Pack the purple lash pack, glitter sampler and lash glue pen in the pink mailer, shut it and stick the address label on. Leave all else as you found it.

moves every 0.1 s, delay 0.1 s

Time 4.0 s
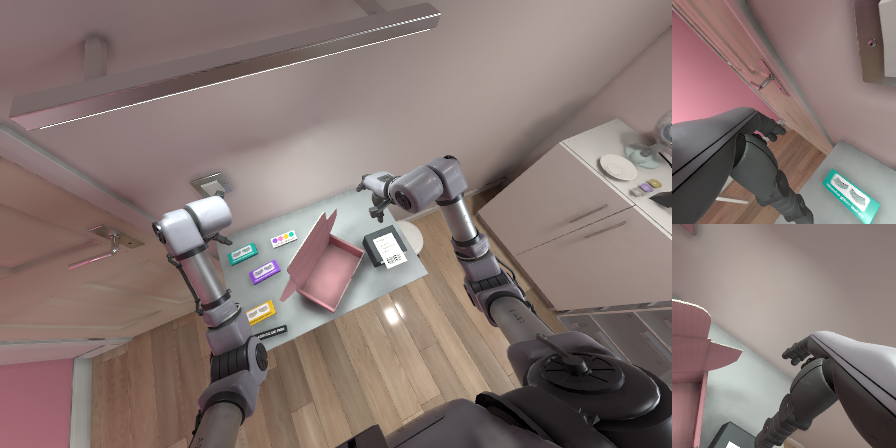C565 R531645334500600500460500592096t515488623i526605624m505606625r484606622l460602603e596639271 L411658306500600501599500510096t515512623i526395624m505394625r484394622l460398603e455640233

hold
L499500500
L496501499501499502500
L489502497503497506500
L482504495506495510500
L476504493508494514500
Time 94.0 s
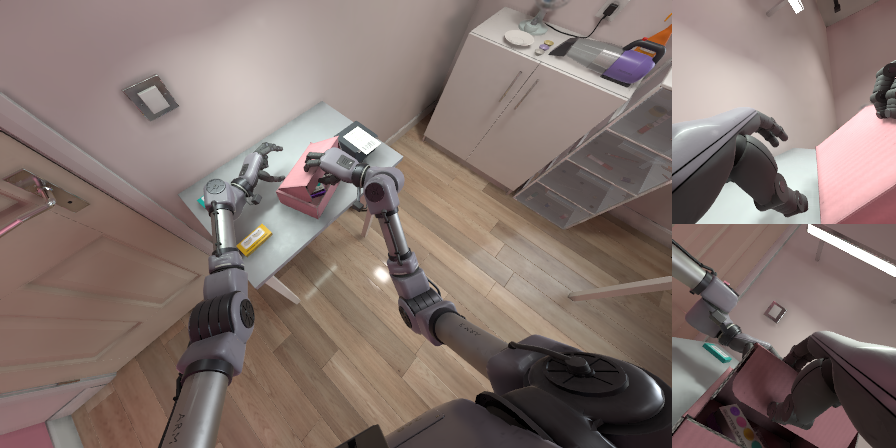C565 R490637354440574532435432535039t515520624i523573625m505573625r489541562l473538556e557649261 L459648373561557554510563423077t515499624i525407626m505407626r489460566l473462559e452618253

Ri500499500m500499499
hold
Rr500500501
R501503499500499501500t501500500i500499500 L501500499
R505506498501497502500 L502500497500498500500
R509510496501497502500 L504500494500497500500
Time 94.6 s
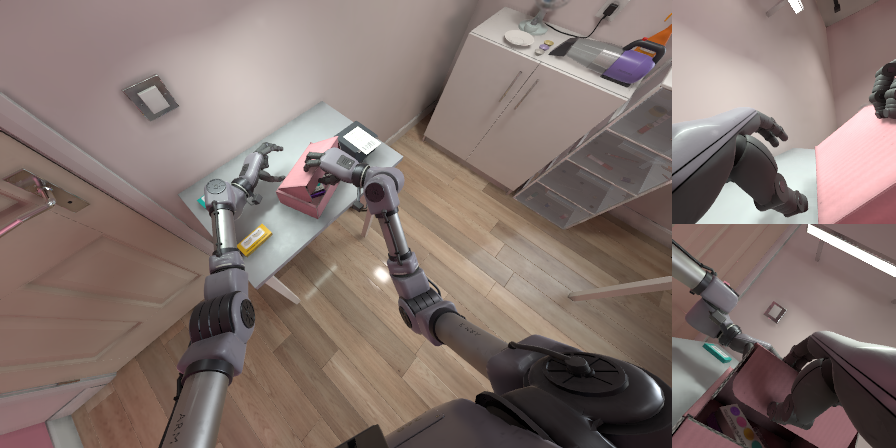C565 R490637354440573532436432535040t515519624i523573626m505574625r489540564l473538558e558649261 L459648373561557554510563423077t515499624i525407626m505407626r489460566l473462559e452619253

R509511496500497500500t500501500m500499500 L506501493500497500500
R507510497499498497500 L504500495500498500500
R504509498496499493500 L501500498
R502508499494500489500
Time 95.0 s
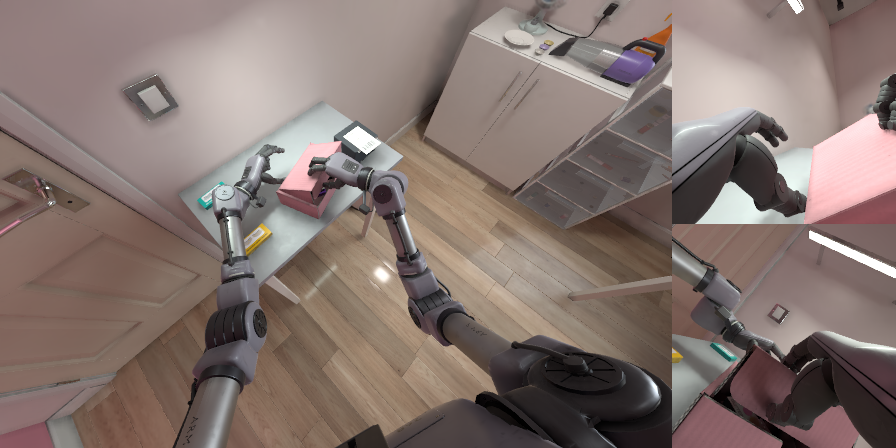C565 R493641353439573530434432532043t515518624i523575626m505575626r489540564l473538558e563650261 L461648371559557557513563423077t515499624i525407626m505407626r489460566l473462559e457625249

R501506499493500485500
R503504499492500483500
R508502499491500482500
R509501499491500482500
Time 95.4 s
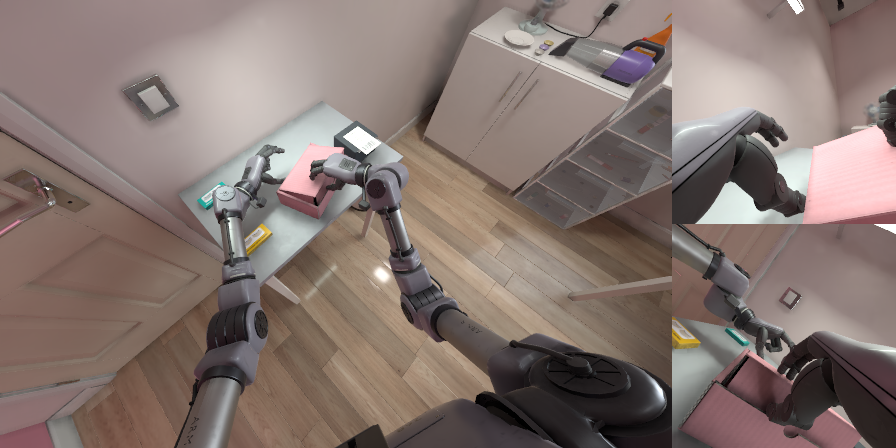C565 R495644352454586522423449538041t515519624i523574626m505575625r489540564l473538558e558648264 L461648371559557557513563423077t515499624i525407626m505407626r489460566l473462559e457625249

R507500499492500482500
R502501499492500482500t500499500i500502500m500501500r500500502l500499502
R499503500491500482500t500498500i500503500
R497504501491500483500
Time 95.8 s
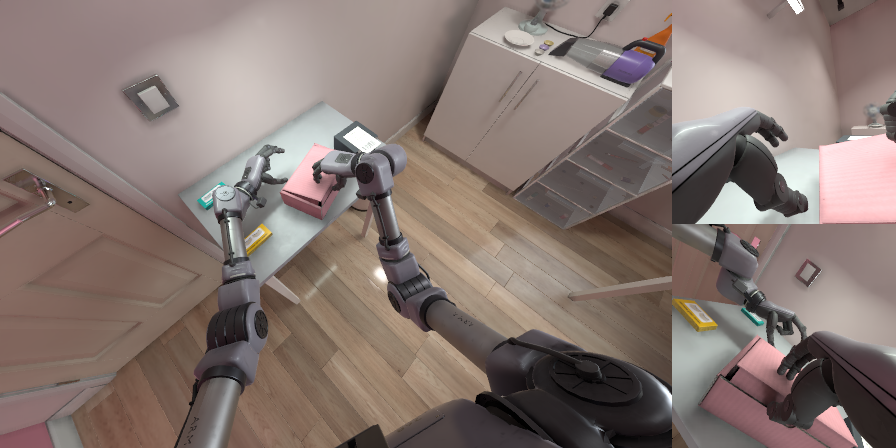C565 R498644351478597511413475542040t515520624i523573626m505575625r489540565l473538558e549643270 L461648371559557557513563423077t515499624i525407626m505407626r489460566l473462559e457625249

R497505501492500483500
R497506501494500486500
R498506500495500489500
R499505500497500493500
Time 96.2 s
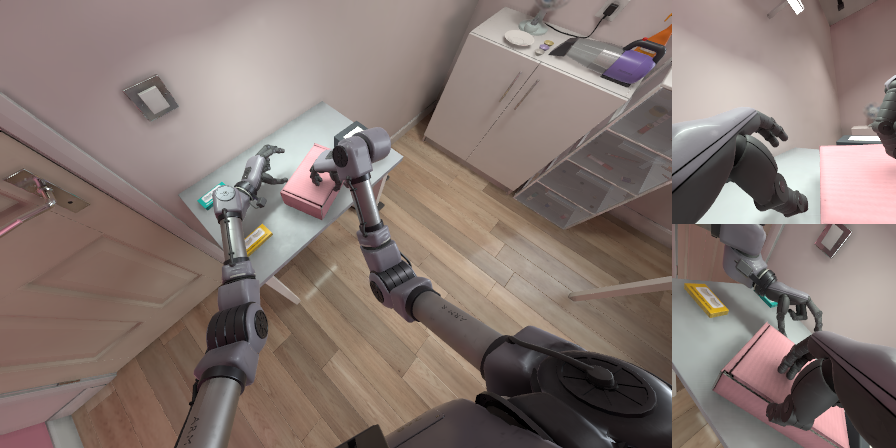C565 R498646351498600501410498544043t515518624i523576626m505576625r489540566l473537560e538636275 L461648371559557557513563423077t515499624i525407626m505407626r489460566l473462559e457625249

hold
R500502499
hold
Ri500499500
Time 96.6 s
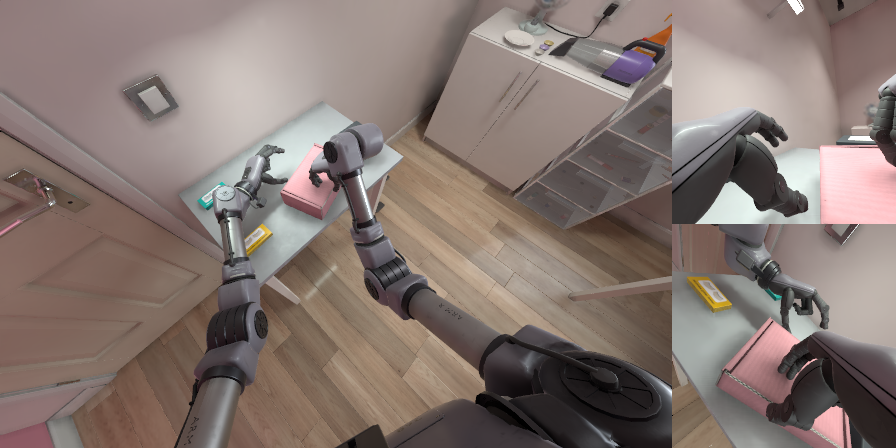C565 R498647351506600497410507544044t515518624i523576626m505576625r489540566l473537560e535634276 L461648371559557557513563423077t515499624i525407626m505407626r489460566l473462559e457625249

R500496499t500504500i500496500m500496500 L498498500t500501500
R500485499t500505500i499495500m500495500 L494495502
R504474502501500502500t500505500i499495500m500495500 L490492504
R510469507503501505500t500504500i499494500m500495500 L489491506
R520475512506503508500t500504500m500496500 L493493504
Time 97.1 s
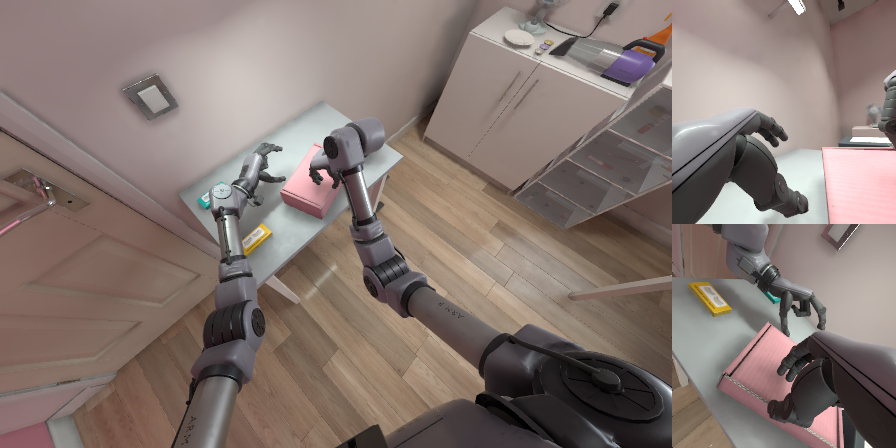C565 R499642351505600498410506544035t515522624i523572626m505571625r489540566l473537560e535633277 L459646372559557557513563423077t515499624i525407626m505407626r489460566l473462559e455624250

R530487515508504512500t500502500i500498500m500498500
R536497516510505515500t500509498i500495499m500495499r500500498l500501498 L500500500
R537501517511505516500t500501500i500500499m500499500r500499500l500501500 L501501500
R537503518511505516500i500501500r500500501
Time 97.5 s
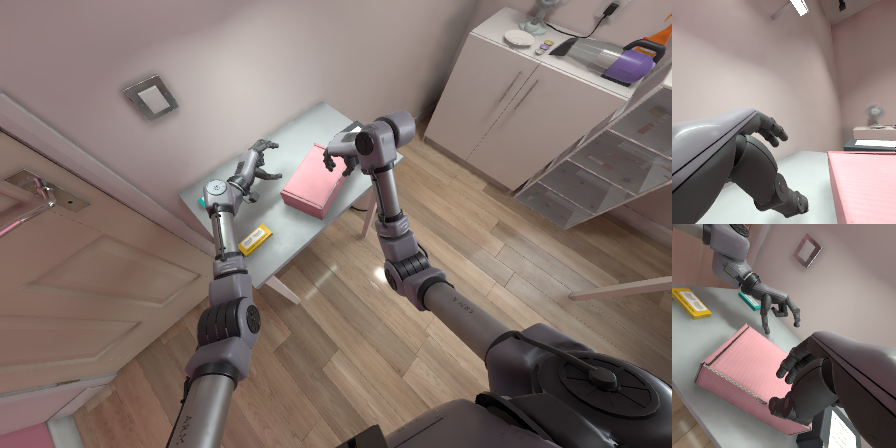C565 R507635356493600507413490548028t515525624i522567626m505568625r489540566l473537560e551637280 L457644373559557557513563423077t515499624i525407626m505407626r489460566l473462559e454622251

R536504518511505516500r500500501l500500501
R537505517511505516500m500501500
R536506516510505516500
R537506517511506516500
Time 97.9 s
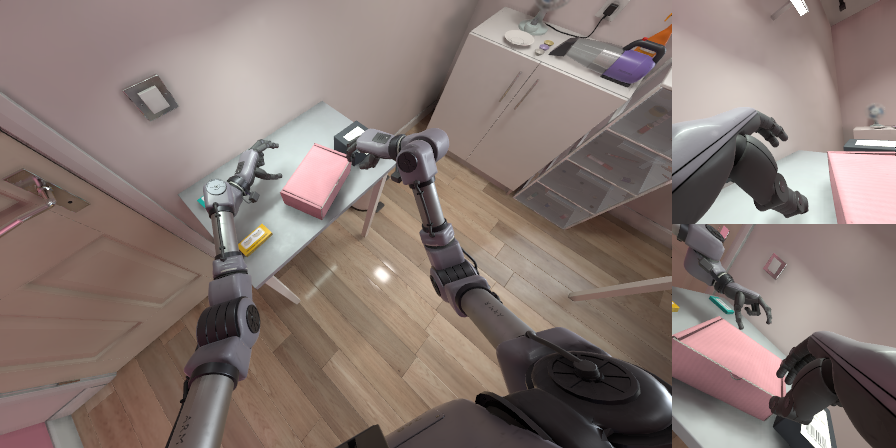C565 R521635364472593523421464550026t515527624i522568625m505567625r489540566l473538560e580641276 L457644373559557557513563423077t515499624i525407626m505407626r489460566l473462559e454622251

R537506518511506516500
R536507518511506515500
R534507518511507515500
R529509519510508515500
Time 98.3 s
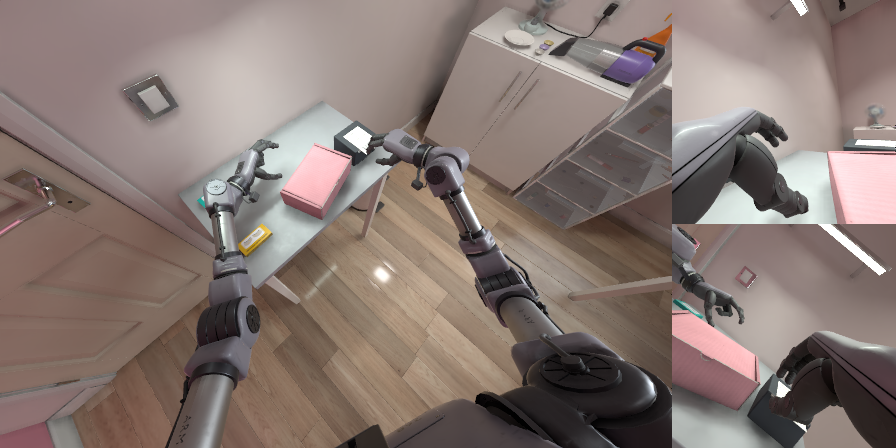C565 R537637373453578541438438548026t515526624i522568625m505567625r489540566l473538560e604636270 L457645373559557557513563423077t515499624i525407626m505407626r489460566l473462559e454622251

R523512523509509514500
R511513523507508510500
R497512521
R490509514
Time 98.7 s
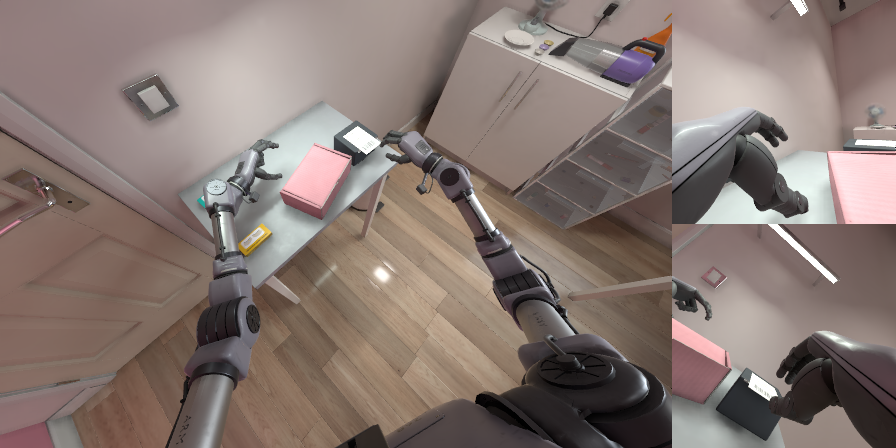C565 R547641382446563556456422545026t515526624i522568625m505567625r489540566l473538560e609634268 L457645373559557557513563423077t515499624i525407626m505407626r489460566l473462559e454622251

R493504506
hold
hold
hold
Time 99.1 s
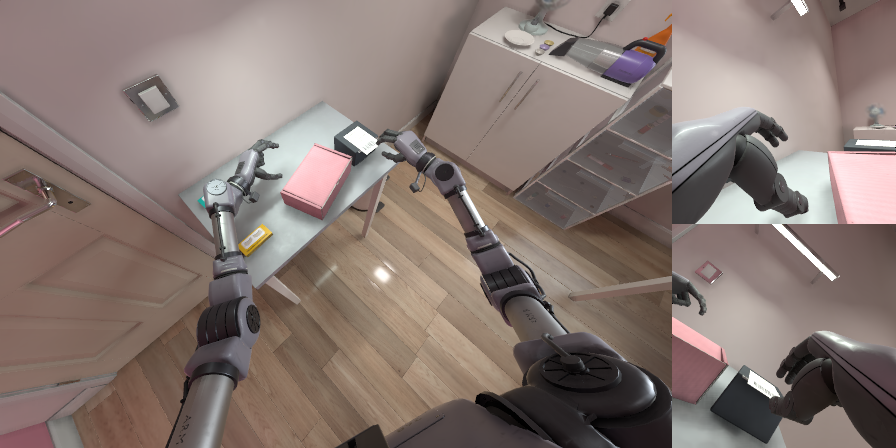C565 R544644386446562557457421545026t515526624i522568625m505567625r489540566l473538560e604636271 L457645373559557557513563423077t515499624i525407626m505407626r489460566l473462559e454622251

R494504506
R490508511
R487510513
R488509512
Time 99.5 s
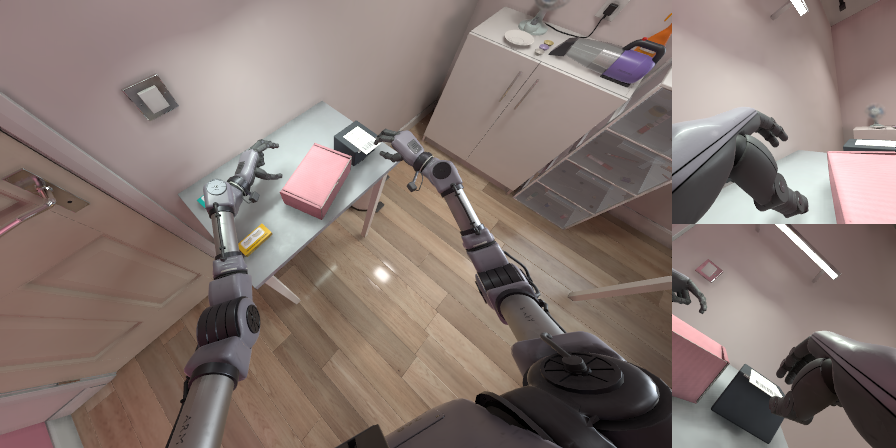C565 R542645388446562557457421545026t515526624i522568625m505567625r489540566l473538560e601636272 L457645373559557557513563423077t515499624i525407626m505407626r489460566l473462559e454622251

R490508510
R493506508
R496504505
hold
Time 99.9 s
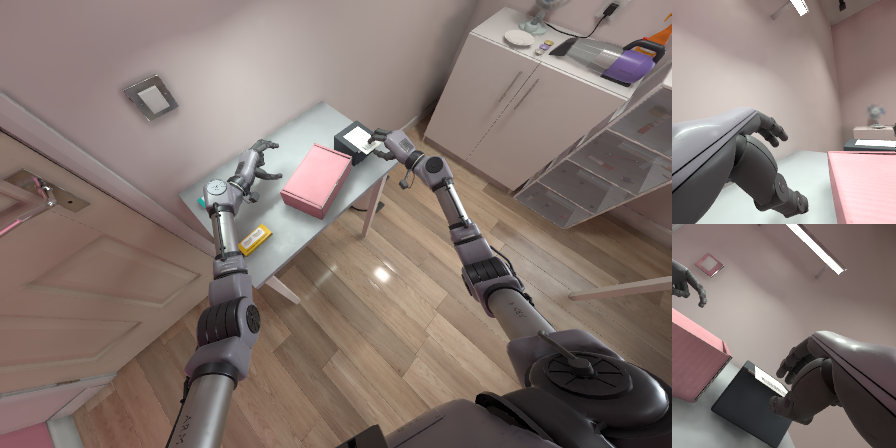C565 R538648392446562557457421544026t515526624i522568625m505567625r489540566l473538560e594637276 L457645373559557557513563423077t515499624i525407626m505407626r489460566l473462559e454622251

R500500500
R500500500
Rt500502500i500498500m500498500
Rt500505500i500495500m500495500
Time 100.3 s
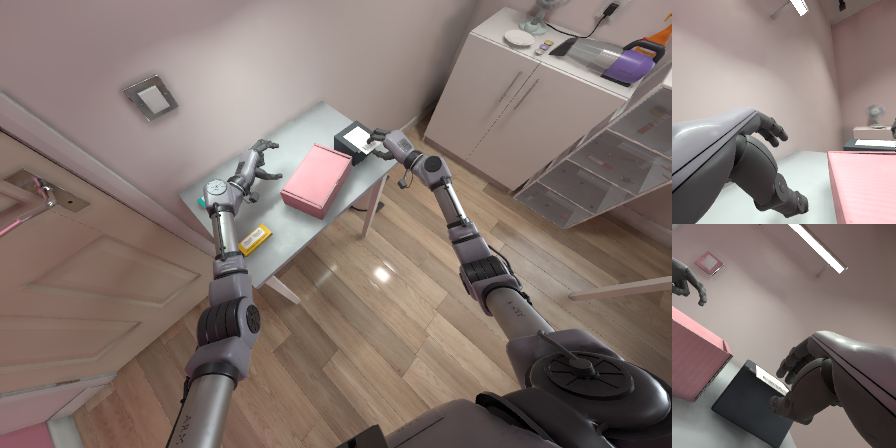C565 R538649393446562557457421545026t515526624i522568625m505567625r489540566l473538560e593637277 L457645373559557557513563423077t515499624i525407626m505407626r489460566l473462559e454622251

hold
Rt500504500i500495500m500495500
Rt500504500i500495500m500495500
Rt500504500i500495500m500495500
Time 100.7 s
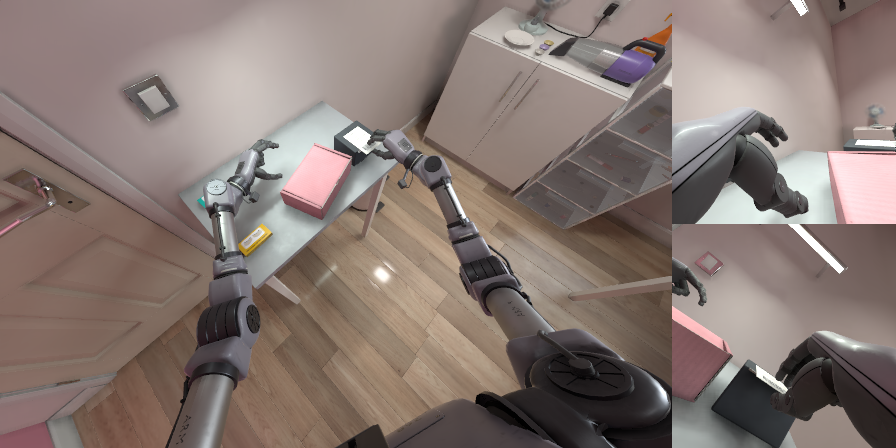C565 R538649393446562557457421545017t515531624i522563625m505562625r489540566l473538560e593637277 L457645373559557557513563423077t515499624i525407626m505407626r489460566l473462559e454622251

Rt500504500i499495500m500495500
Rt500504500i499494500m500495500
Rt500504500i499494500m500495500
Rt500504500i499494500m500495500
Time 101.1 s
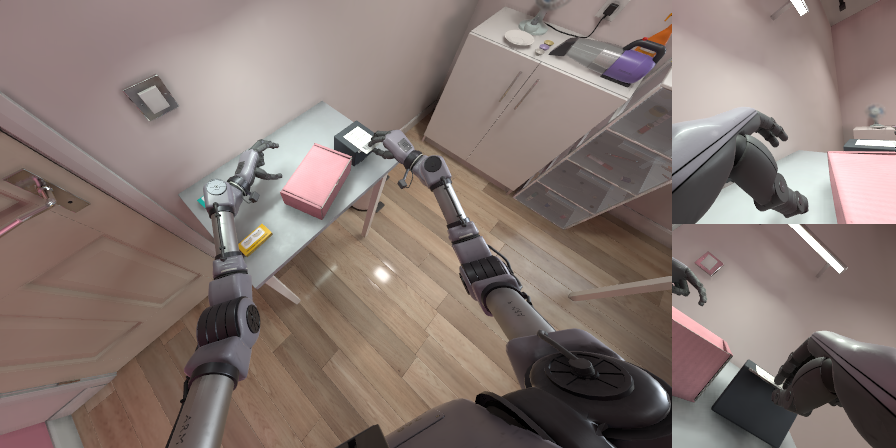C565 R538649393446562557457421545006t515536624i521557626m505556625r489540566l473538560e593637277 L457645373559557557513563423077t515499624i525407626m505407626r489460566l473462559e454622251

Rt500505500i500498500m500499500
Rt500505498i500496498m500497498
R500499500t501510496i500495497m500495497r500500498l500500498
R499494501t501508497r500500497
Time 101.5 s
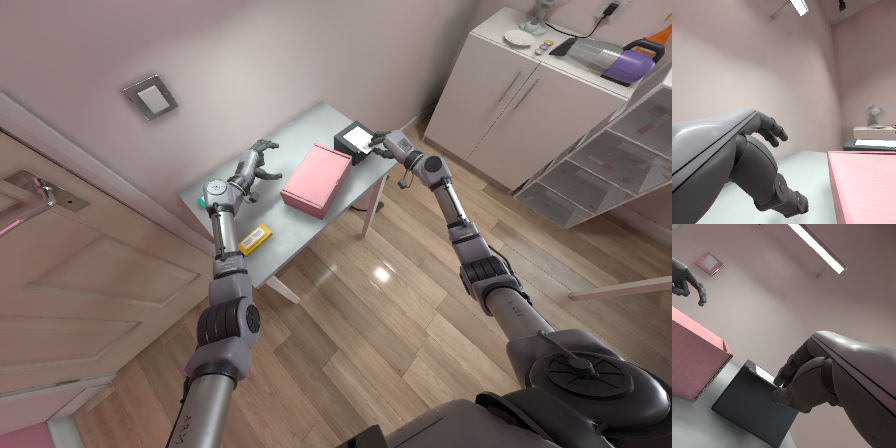C565 R538649392446562557457421545003t515537625i521554626m505555626r489540566l473538560e593637277 L457645373559557557513563423077t515499624i525407626m505407626r489460566l473462559e454622251

R499489501t501508498i500494498r500500497l500500497
R499485500i499494498m500495498r500500497
R500482500t501508497i499494498m500495498l500500498
R499480501t501510497i499493498r500501498l500501498
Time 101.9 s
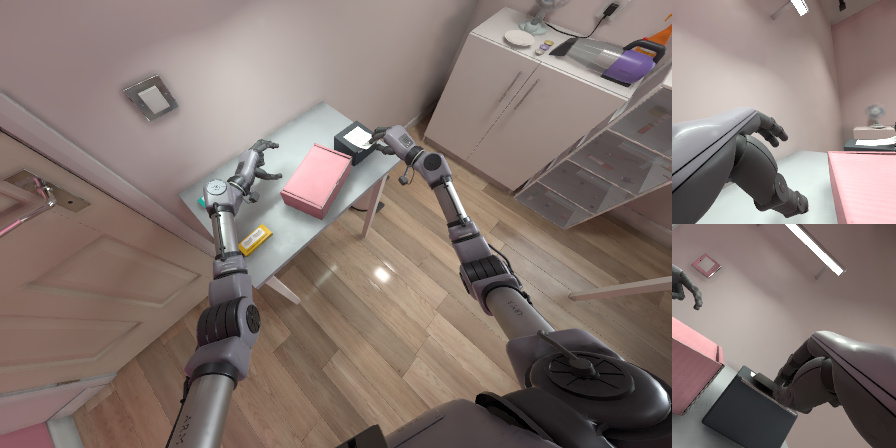C565 R537645393446562557457421545000t515540624i521552625m505552625r489540563l473538557e593636277 L457644373559557557513563423077t515499624i525407626m505407626r489460566l473462559e454622251

R498476503t501510496m500495498r500501498
R496474504t501511496i499493498r500501498l500501498
R496473504t501513495i499492497m500494497r500501498
R494470504t502515495i499491497r500501498l500500498
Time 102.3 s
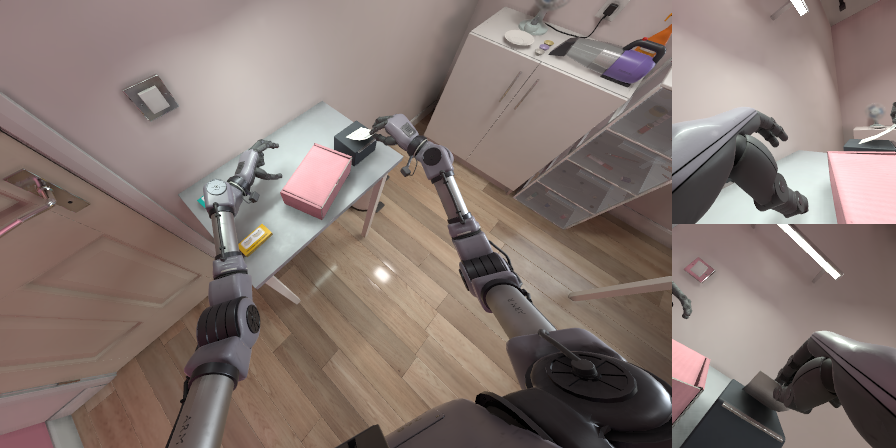C565 R536634394446562557457421545000t515540624i521551626m505551625r488541560l473539554e593635279 L457644373559557557513563423077t515499624i525407626m505407626r489460566l473462559e454622251

R491469503500499500500
R481473496500497500500t502517494i499490496m500493497r500501498l500501499
R471481487500494500500t502519493i499489495m500492496l500501499
R462490479500492500500
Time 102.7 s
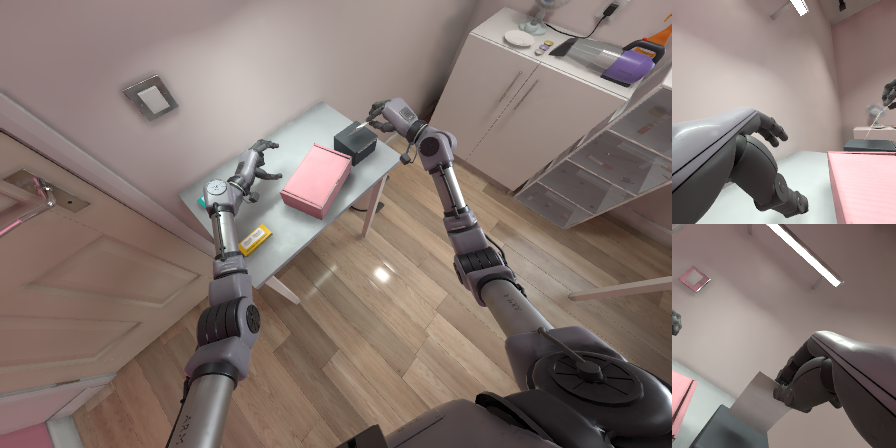C565 R531623394444562555456422544000t515540624i521551626m505551625r488542558l472540552e589634282 L457644373559557557513563423077t515499624i525407626m505407626r489460566l473462559e454622251

R458497475499491500500
R456500474499491499500
R456501473499490499500
R457500474500490500500
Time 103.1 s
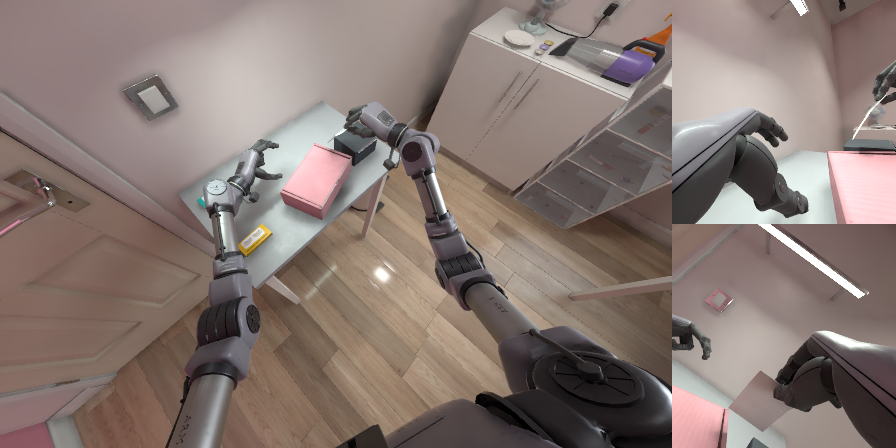C565 R513621383439563548450422538000t515541624i521551626m505551625r488543557l472540552e579638280 L457645373559557557513563423077t515499624i525407626m505407626r489460566l473462559e454622251

R458500474500490500500
R458500475499491499500
R461500476499491499500
R467500480499493499500
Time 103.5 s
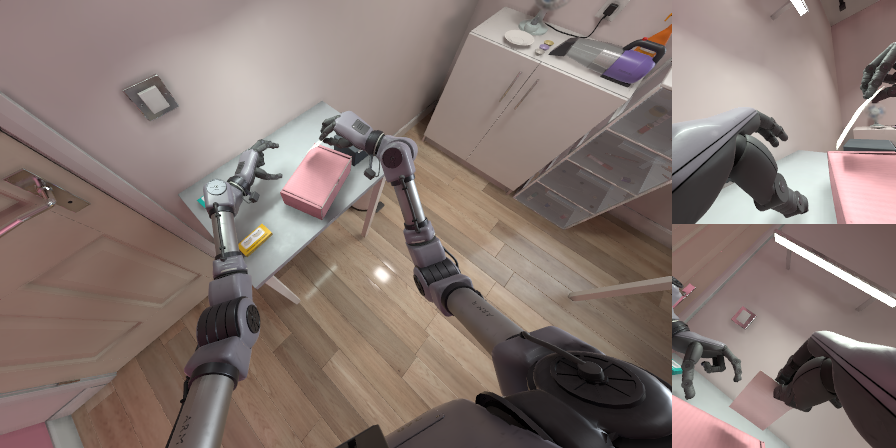C565 R495621372433564538444423532000t515541624i521551626m505551625r488543557l472540552e567641277 L457645373559557557513563423077t515499624i525407626m505407626r489460566l473462559e454622251

R477500486500495500500
R488500493500497500500
hold
hold
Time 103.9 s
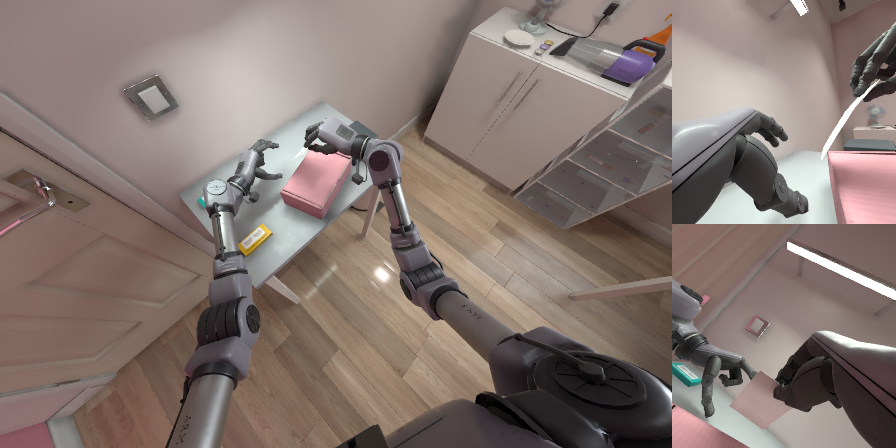C565 R487621367431564534442424528000t515541624i521551626m505551625r488543557l472540552e558641275 L457645373559557557513563423077t515499624i525407626m505407626r489460566l473462559e454622251

hold
hold
hold
R501507499
R503513498
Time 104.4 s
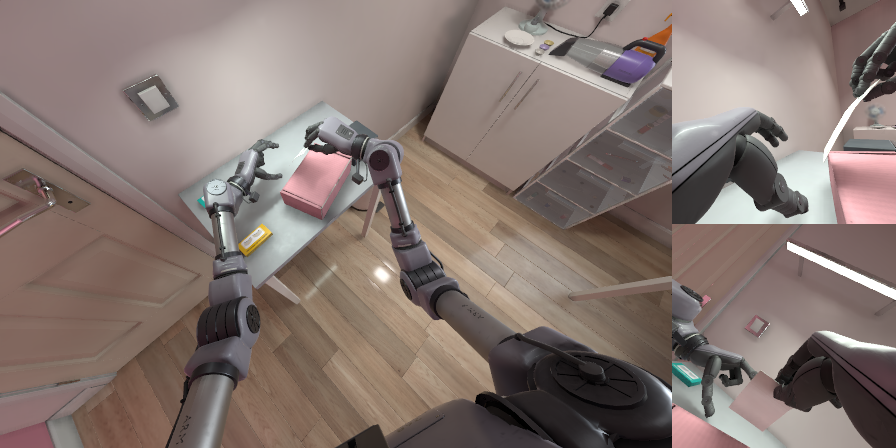C565 R487621367431564534442424528000t515541624i521551626m505551625r488543557l472540552e558641276 L457645373559557557513563423077t515499624i525407626m505407626r489460566l473462559e454622251

R509516496
R513513494
R515512493
R515513493
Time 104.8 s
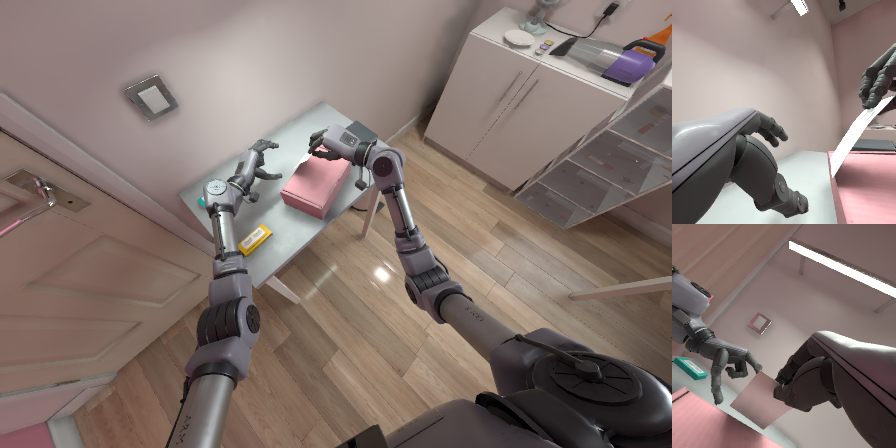C565 R490627365431564534442424528000t515541624i521551626m505551625r488543557l472540552e562643273 L457645373559557557513563423077t515499624i525407626m505407626r489460566l473462559e454622251

R514515493t503519492i499488495r500500499l500500499
R513515494
R511516494
R510517495
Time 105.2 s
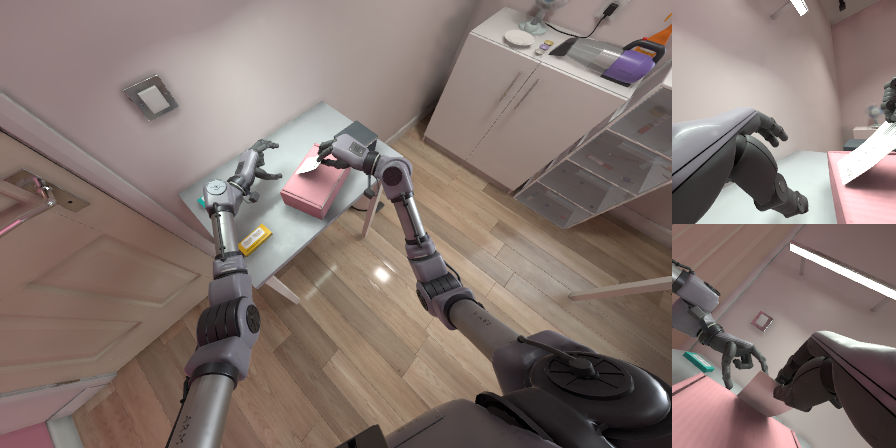C565 R496632363431564534442424528000t515541624i521551626m505551625r488543556l472540551e570646269 L457645373559557557513563423077t515499624i525407626m505407626r489460566l473462559e454622251

R508517496
R508516497
R506515497
R505514497
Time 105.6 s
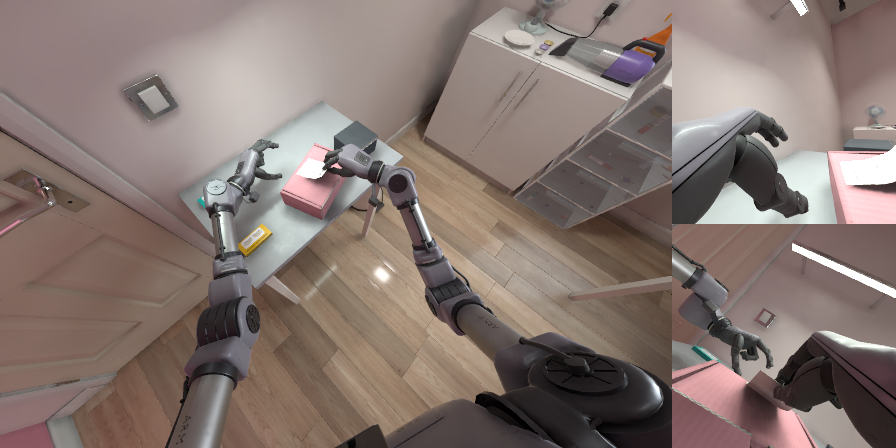C565 R499639361431564534442423528000t515541624i521551626m505551625r488543556l472540551e575647266 L457645373559557557513563423077t515499624i525407626m505407626r489460566l473462559e454622251

R504513498
R503511499
R502506500
hold
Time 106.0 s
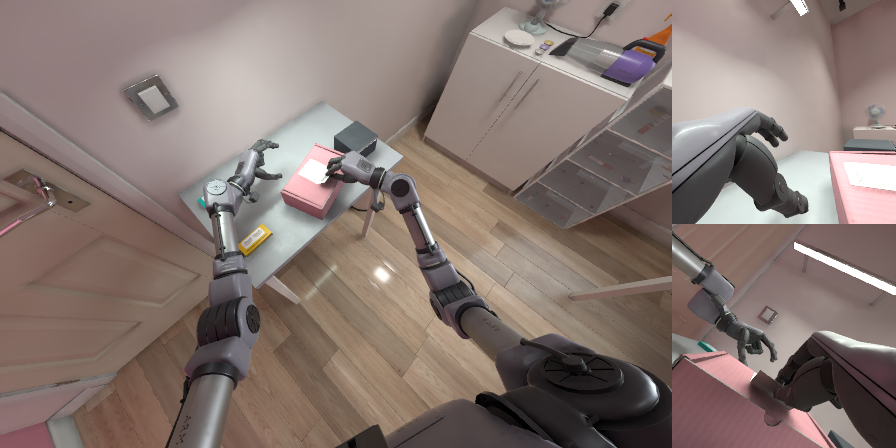C565 R501645360431564534442423528000t515541624i521551626m505551625r488543556l472540551e577648264 L457645373559557557513563423077t515499624i525407626m505407626r489460566l473462559e454622251

R500501500
hold
R499500500499500499500t502514494i499490496m500494497
R497497501497500493500t501505498i500497499m500498499
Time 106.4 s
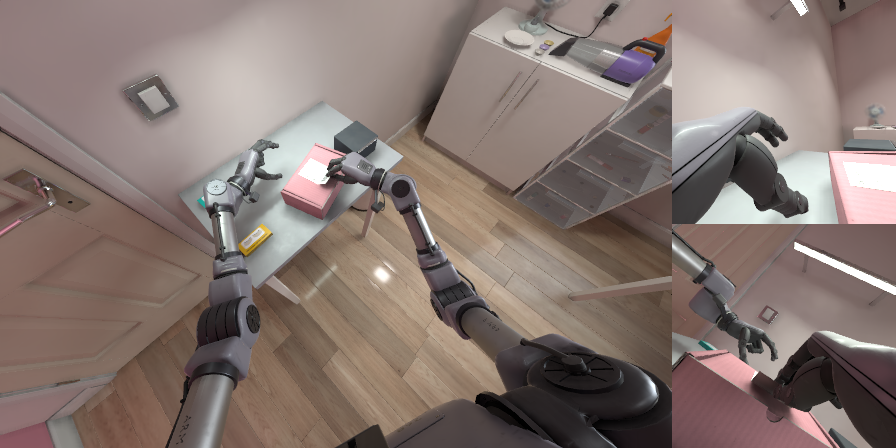C565 R501645360431564534442423528000t515541624i521551626m505551625r488543556l472540551e577648264 L457645373559557557513563423077t515499624i525407626m505407626r489460566l473462559e454622251

R494493503494500487500t500499500i500501500m500501500
R492492504492500484500
R493495504491500484500i500501500m500501500
R494498503492500483500t500499500i500501500m500501500
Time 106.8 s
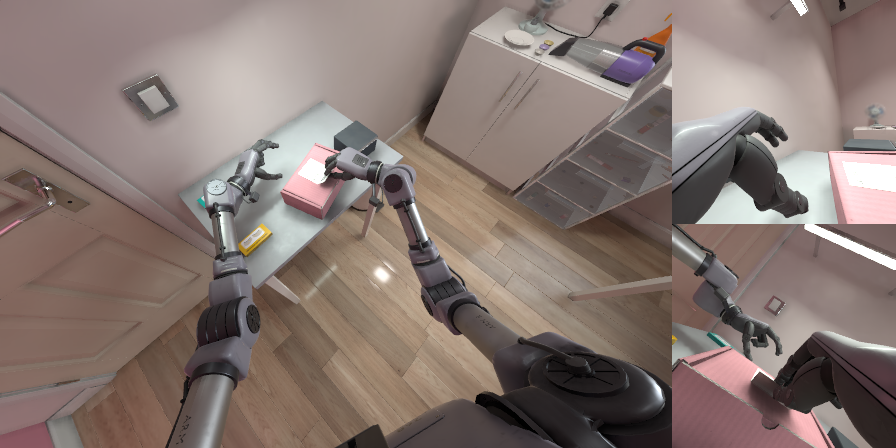C565 R500644360442576529431435533000t515539624i521552626m505552625r488543556l472540551e570647268 L457645373559557557513563423077t515499624i525407626m505407626r489460566l473462559e454622251

R494499503492500483500t500497500i500503500m500503500
R495500502492500483500t500492500i501508500m500508500r500499503l500499502
R496501502492500483500t500487500i501511500m500511500r500498506l500498505
R496501502492500483500t500485500i501510500m500510500r500497507l501498506
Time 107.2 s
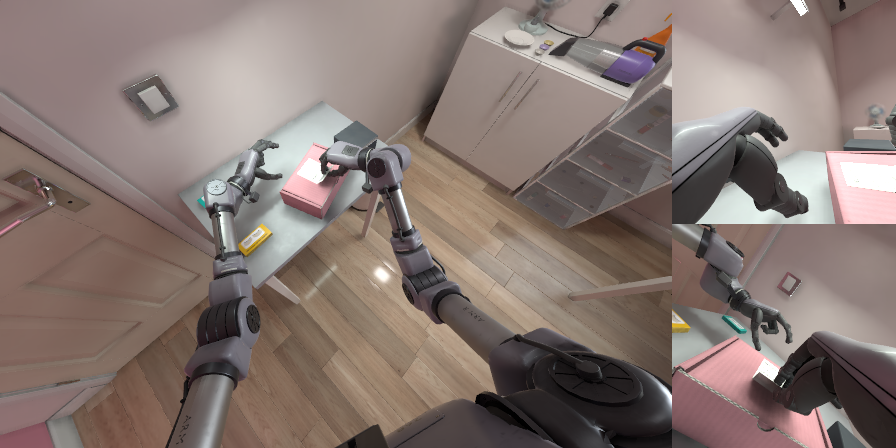C565 R499644361462591518419458540004t515537624i521556626m505555625r488542557l472540551e558642274 L457645373559557557513563423077t515499624i525407626m505407626r489460566l473462559e454622251

R495500502492500483500t500488500r500499505l500499505
R496501502492500483500r500500504l500500504
R496502502492500484500
R497502501492500483500r500500502
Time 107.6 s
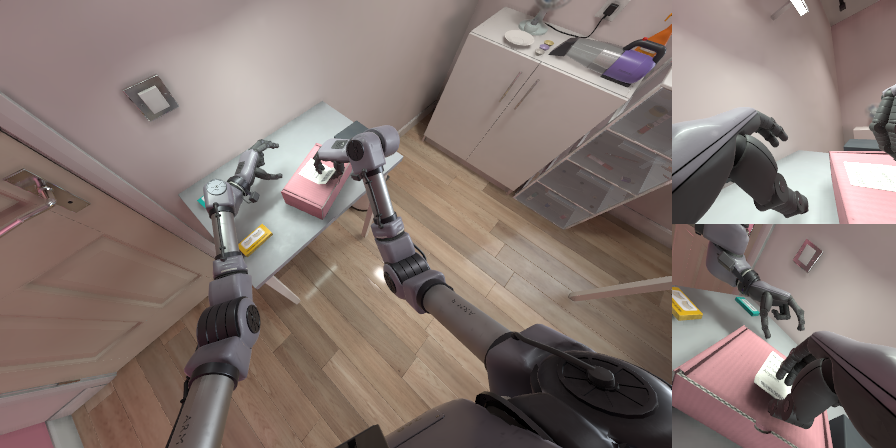C565 R498645362484599507412483543029t515522624i522565626m505565625r489540564l473538558e546635280 L457644373559557557513563423077t515499624i525407626m505407626r489460566l473462559e454622251

R497502501492500483500t500501500
R496502501492500483500t500502500
R497503502493500484500t500504500
R498504501496500490500t500505500
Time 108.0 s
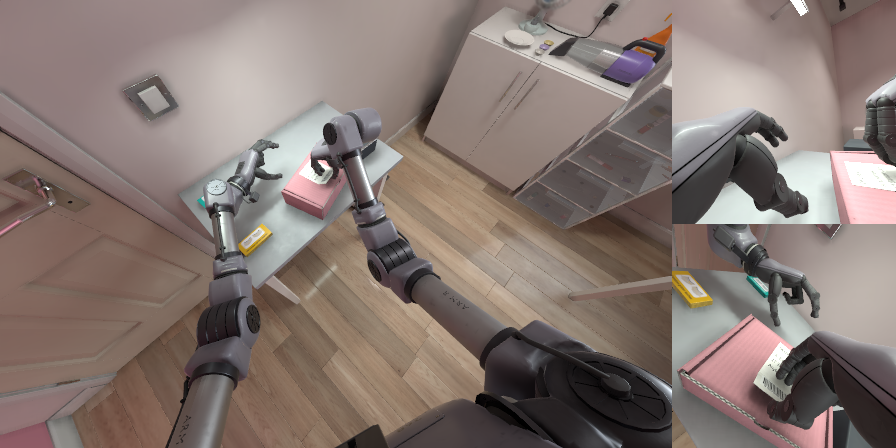C565 R498646362505600497410506544030t515521624i522566626m505565625r489540566l473538559e535626285 L457645373559557557513563423077t515499624i525407626m505407626r489460566l473462559e454622251

R499505500t500505500
hold
Rt500507499i500496499m500498499
Rt501514497i499493498m500494498r500500497l500500498
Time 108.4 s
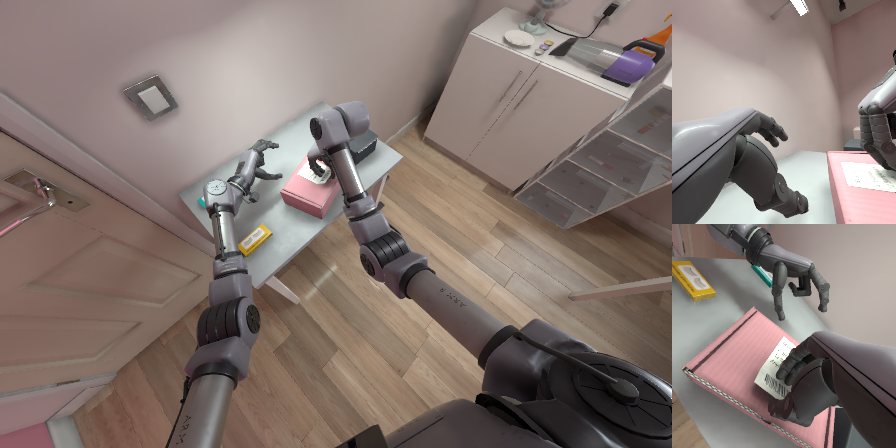C565 R497646362517598492412519543027t515523625i522565625m505565625r489540566l473538559e532623286 L457645373559557557513563423077t515499624i525407626m505407626r489460566l473462559e454622251

Rt502521494i499490497m500491497
Rt502518495m500494498l500500498
R501503499t501508498i500500499m500502500
R502504497t500490502i501514502m500515502r500500502l500500501
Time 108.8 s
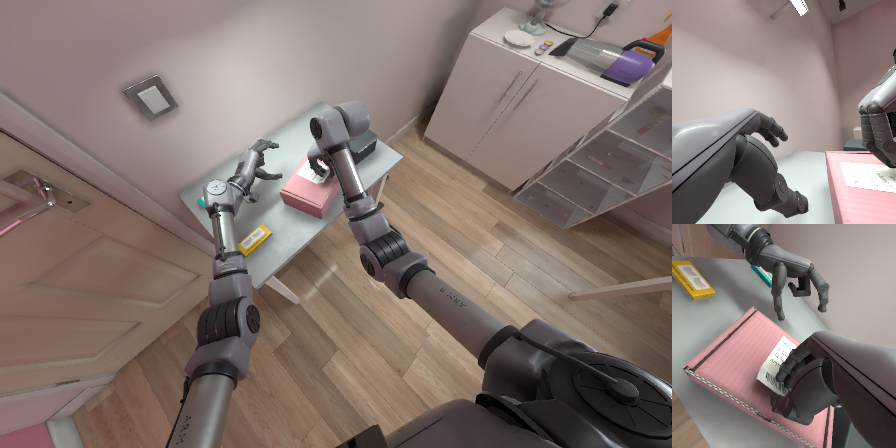C565 R497646362517598492412519544016t515530623i522560624m505560623r489540563l473538558e532623286 L457645373559557557513563423077t515499624i525407626m505407626r489460566l473462559e454622251

R504504497t499479502i502522501m500521502r500500503l500500502
R504502497t500477502i502522501m500519502
R504501498t499478500i502520501m500514501
R504502498t499481500i502517501m500511501
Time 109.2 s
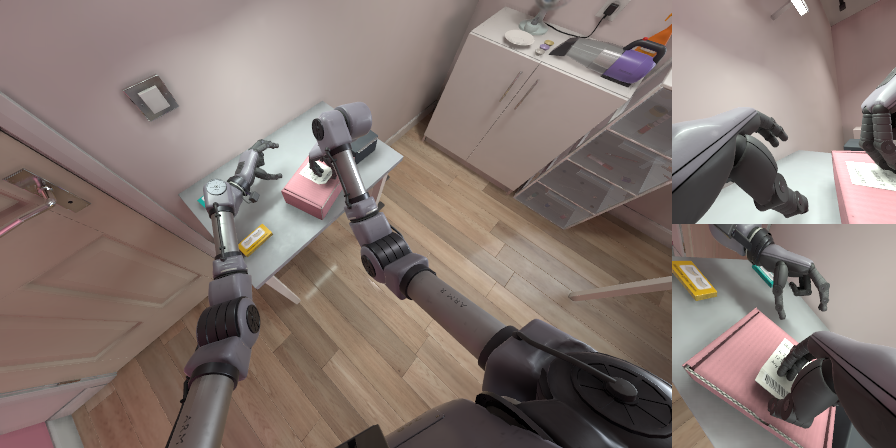C565 R498646361517598492412519543038t516521624i523573624m505575624r489540566l473538559e533624286 L457644373559557557513563423077t515499624i525407626m505407626r489460566l473462559e454622251

R505503498t498483499i502516500m500510501
R504503498t500498500i501515500m500507501
R503504498t500505500m500505501
R503504497t500507501
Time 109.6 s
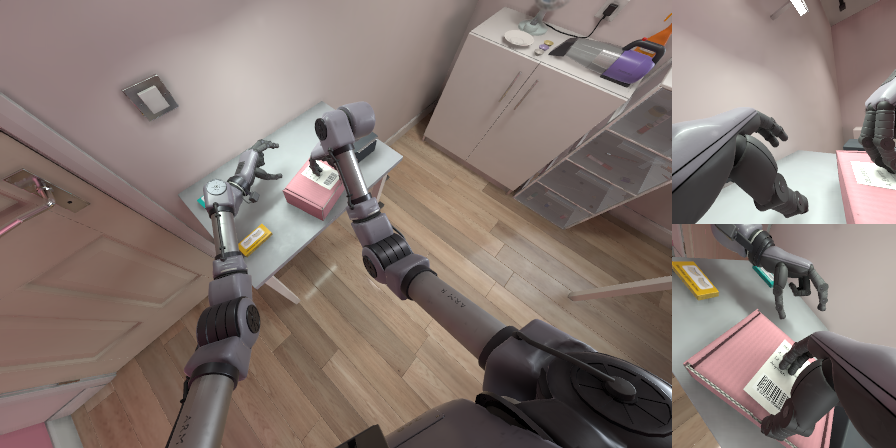C565 R500646361517598492412518543067t515503624i524584625m505585625r489540566l473538559e534624286 L457645373559557557513563423077t515499624i525407626m505407626r489460566l473462559e454622251

R503504497t500504500
R503503497t500502500i501506500m500500501
R502499498500500502500i500504500
R499494499502500505500i500501500m500497500
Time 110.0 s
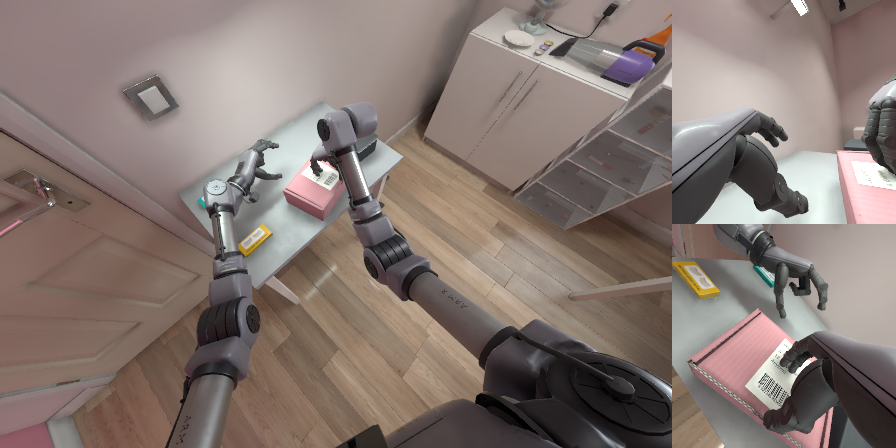C565 R501645360516598492412518544065t515510624i524590625m505589625r489540566l473538559e534625285 L457644373559557557513563423077t515499624i525407626m505407626r489460566l473462559e454622251

R489494505504500508500i500495500m500497500
R479499511505500510500i499492500m500497499
R478505511504500509500m500497500
R483509508503500507500
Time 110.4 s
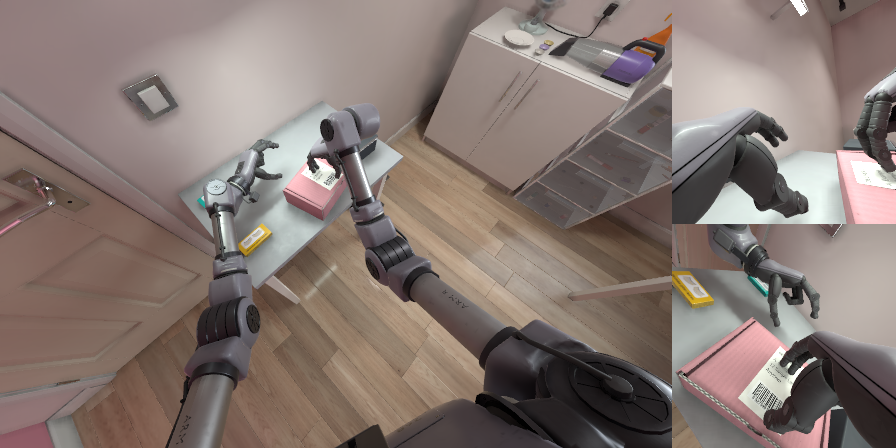C565 R498644361508600496411509544062t515510624i524589625m505586626r489540566l473538559e535626285 L457644373559557557513563423077t515499624i525407626m505407626r489460566l473462559e454622251

R491510504502500504500i500498500m500499500
R497509501i500499500
R500506500
hold
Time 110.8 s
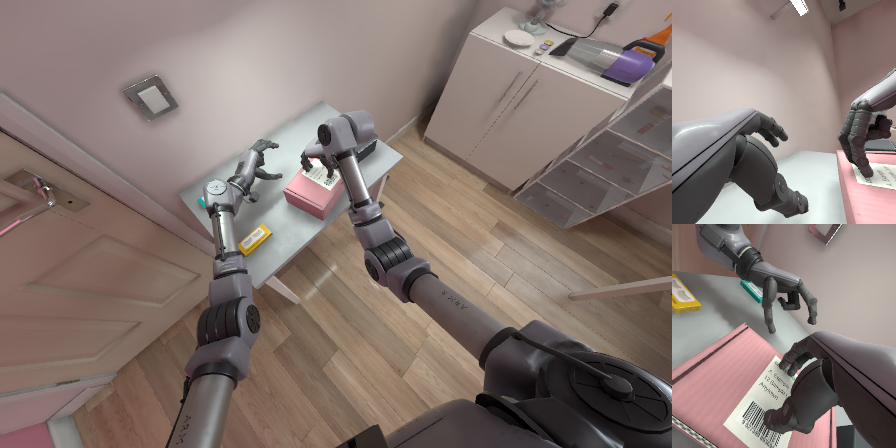C565 R491647365500600500410500544058t515510624i524583625m505582625r489540566l473538559e535626284 L457644373559557557513563423077t515499624i525407626m505407626r489460566l473462559e454622251

Rm500503500
Rm500503501
R501503499t500499500i500502500m500505501 L499499499t500502500i500497500m500498500
R502495498t500495500i501506500m500509501 L497494495t500504500i500496500m500497500
R504485497500500500500t500492500i501511500m500513500 L495488491
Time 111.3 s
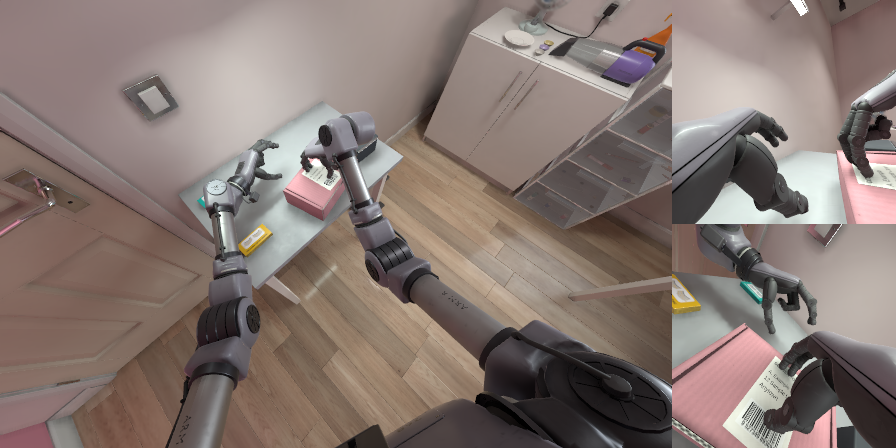C565 R491647365499600500410499544058t515510624i524583625m505582625r489540566l473538559e535627284 L457644373559557557513563423078t515500624i525407626m505406626r489460566l473462559e454622251

R511474494503501504500t500490500i501511500m500513500 L492481487
R519469491505502508500t500491500i501508500m500507500 L490477484
R528469486506502511500t500494500 L489474481
R532471484506502514500 L489474480
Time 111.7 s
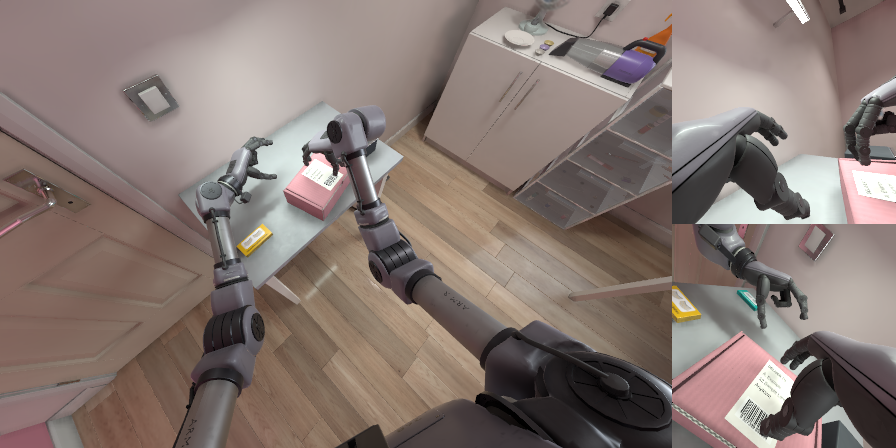C565 R495638363494600504411492545082t515500624i525595625m505597625r489540566l473538559e539629284 L453637368559557557513563423085t515503624i525404626m505404626r489460566l473462559e455627247

R534473483507502515500 L488473481
R534473483507502515500 L488474482
R532474483507502514500 L489475482500500500500
R530475484506501513500 L489476483
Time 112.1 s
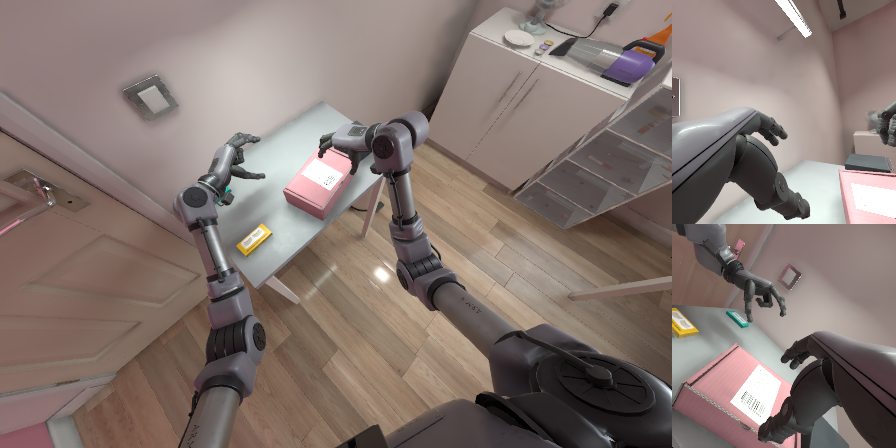C565 R508626356474595515416470546085t515497624i525597625m505597625r489540566l473538559e559638280 L448626360559557557513563423085t515503624i525404626m505404626r489460566l473462559e455632243

R524481487505501511500 L492480486
R516487491503501508500 L493485491
R508493495 L496492495
hold
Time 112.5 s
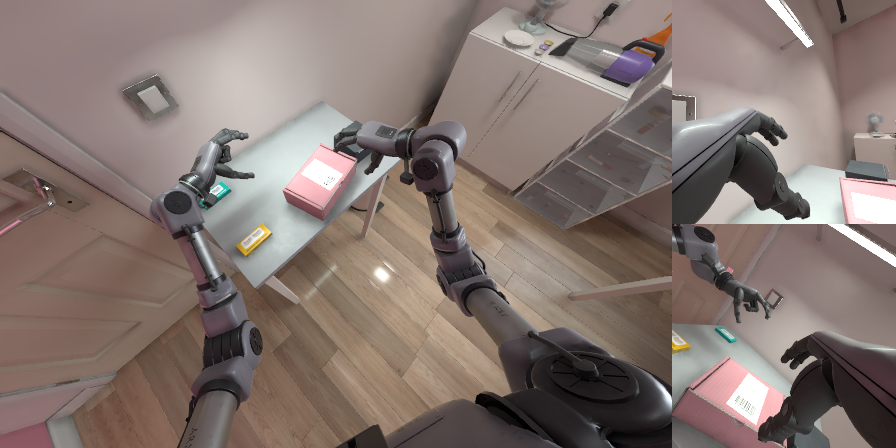C565 R517618351462589523422455544085t515497624i525597625m505597625r489540566l473538559e582640277 L445618354559557557513563423085t515503624i525404626m505404626r489460566l473462559e453633240

L500500500
hold
hold
hold
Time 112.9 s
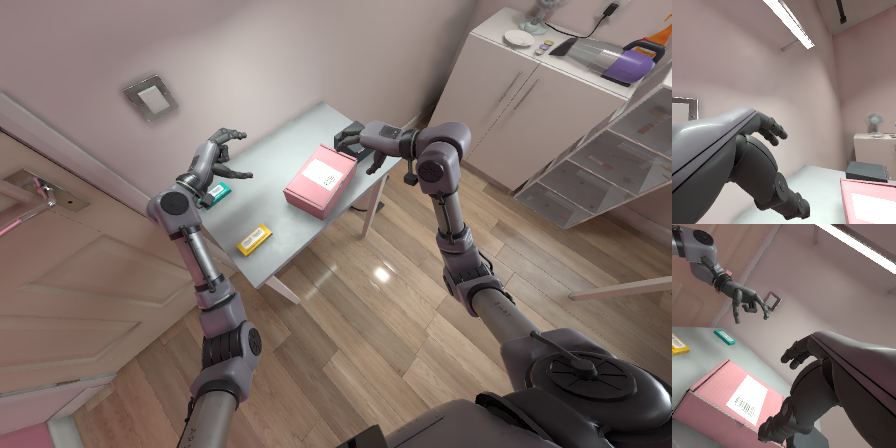C565 R518617350460589523423454544085t515497624i525597625m505597625r489540566l473538559e584639277 L444617354559557557513563423085t515503624i525404626m505404626r489460566l473462559e453633240

hold
hold
hold
hold
